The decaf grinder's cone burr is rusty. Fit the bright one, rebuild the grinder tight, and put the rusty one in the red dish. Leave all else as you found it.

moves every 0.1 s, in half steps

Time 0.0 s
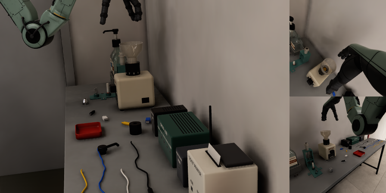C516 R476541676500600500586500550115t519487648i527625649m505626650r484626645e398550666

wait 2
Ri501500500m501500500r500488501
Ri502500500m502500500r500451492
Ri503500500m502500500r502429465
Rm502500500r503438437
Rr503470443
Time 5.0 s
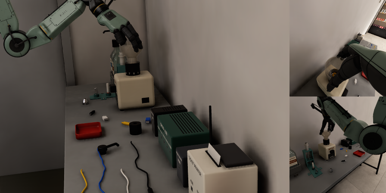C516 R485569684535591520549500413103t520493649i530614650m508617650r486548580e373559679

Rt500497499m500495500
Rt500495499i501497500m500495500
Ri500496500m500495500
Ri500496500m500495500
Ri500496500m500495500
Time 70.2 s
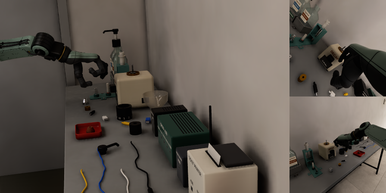C516 R450601667537593499582467546022t523528629i523586630m508553589r486549579e328559684

R475510562484436499500
R472516558484434499500
R468520554484434499500
R466524554482436499500
R464526556482436499500
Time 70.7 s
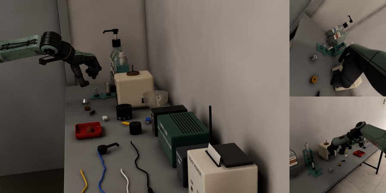C516 R443605683538592506539478589022t523528629i523586630m508553589r486549579e333560680

R460534555480436499500
R456540553480438499500
R454548547482448501500
R459554537484458501500
R472548524490472499500
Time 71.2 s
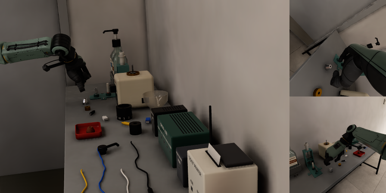C516 R430617698535593508483498599022t523528629i523586630m508553589r486549579e335561676

R487536511496488500500
R496522504
R498508500
hold
R500500500
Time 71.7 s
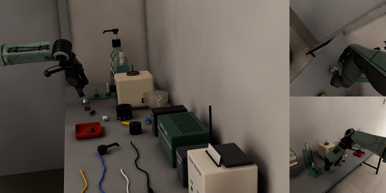C516 R428622700535593508478500598022t523528629i523586630m508553589r486549579e335561676

hold
hold
R508518503
R516534505
R518538505
R516534505
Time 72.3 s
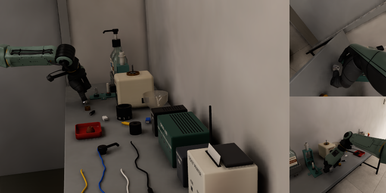C516 R430627700535593508478500598022t523528629i523586630m508553589r486549579e338561675

R508528503
R502520500
R500510500
Ri500499501
R500502500498498500500
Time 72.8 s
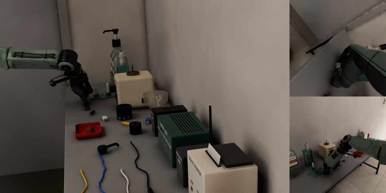C516 R432632701535593508478499598022t523528629i523585630m508553589r486549579e340561675

Rt499500500
hold
Rt500502500i500499501
Rt500505500i500495501
hold
Ri501495500
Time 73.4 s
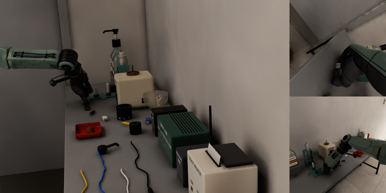C516 R432632701535593508477500597017t522531629i523582630m508553589r486549579e340561675

R500502498t500502500i501495500
Ri501495500
Rt500502500
Rt500500499i500499500
Rt501504498i501496498m500500497r500500498
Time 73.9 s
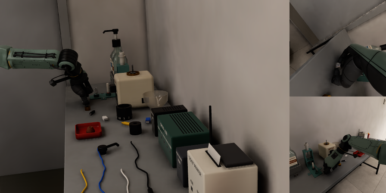C516 R432632701535593508477500597014t522533629i524578630m508553589r486549579e340561675

Rt501508496i501492496m500500496r500500496
R500498500t501509496i501491496
R502478500t501508497i501491497m500500496r500500496
R508454497502502500500t500505499i501494499m500500496r500500497
R527432490502506498500t500503499i501495499r500500497
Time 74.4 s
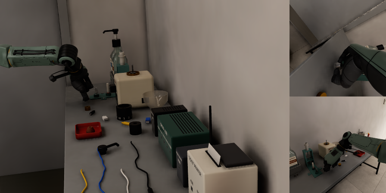C516 R433626700535593508478499598012t523534629i523577630m508553583r486549574e340561675

R549416484504508498500t500504498m500500496r500501497
R566408479506510498500t500505498i501494498m500500496r500501497
R574404475506512498500t500506497i501493497r500501497
R576404475506516496500t500507497i501491496m500500497r500501497
R578406476506518496500t500509497m500501497r500501497
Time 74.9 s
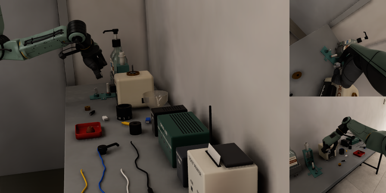C516 R452600694539592509491495599011t523534629i523577630m508553578r486550569e353562674

R582410474508524499500t500510496i502489495r500501498
R588414472510530501500r500501499
R594428471510538503500t501511496i502488495
R600446471504544504500
R592476475492540505500
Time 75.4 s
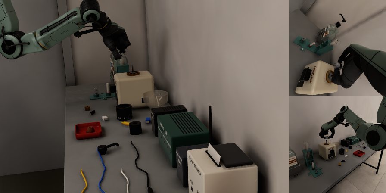C516 R478581686538593501524489597012t523534629i523576631m508554576r486551568e373559670

R576506481481532509500
R547524489484518505500
R520528495490508501500
R504520498
hold
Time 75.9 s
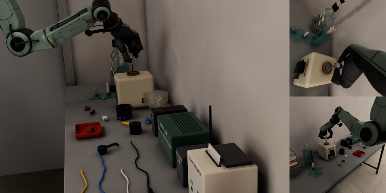C516 R487586683533594487536500593012t523534629i523576631m508554576r486551568e381557670

R498502500
hold
hold
hold
hold
R500506502
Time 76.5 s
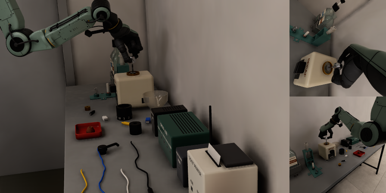C516 R487586683534593487536500593012t523534629i523576631m508554576r486551568e380557670

R502514502
R502516502
R500512502
hold
hold
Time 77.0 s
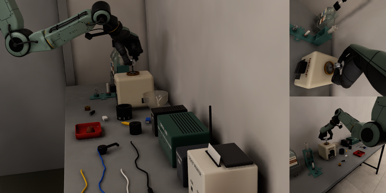C516 R487589684534593487536500593012t523534629i523576631m508554576r486551568e379558671

R502504500
hold
R502502500
R502516500
R502530502
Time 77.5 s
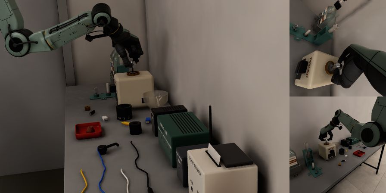C516 R487591683534593487536500593012t523534629i523576630m508554576r486551568e379558671

R502536502
R502532500
R502520500
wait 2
Rt500506498i501494498
R502502500t501500500i500499500
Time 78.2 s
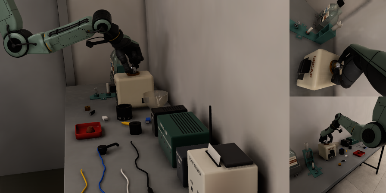C516 R487597683534593487536500593012t523534629i523576630m508554576r486551568e378558671

Rt500499500i500501500
hold
R502500500t500499500i500501500
R502494500t500498500i500501500
R500474502t500494501i499505499m500500501r500500501
